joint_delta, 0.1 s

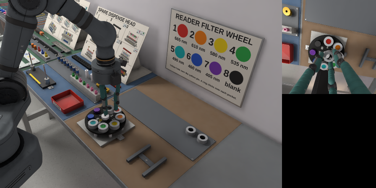R joints -27 69 17 116 -14 54 90, 432 -140 92, 1 0 -100, 54 -84 1, 36. Torso joints 730. Base. Camera -197 -570 705, 73 35 -59, 44 -90 3

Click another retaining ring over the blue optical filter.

R445527463572505465559491
